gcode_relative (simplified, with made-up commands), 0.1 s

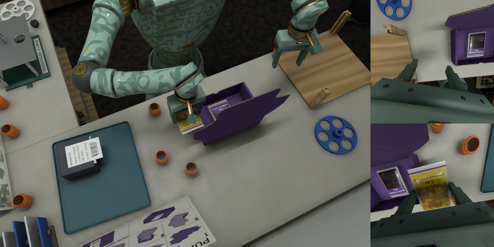R 515 -179 122, 4 -1 -100, -2 -100 1, 80. L 519 187 211, 14 1 -99, -36 -93 -6, 70. Camera 851 -346 907, -36 18 -92, 42 91 1

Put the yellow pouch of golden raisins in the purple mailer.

T1 G91 G1 X1.5 Y26.8 Z-1.2 A0.0 B0.0 C0.0 S78.3
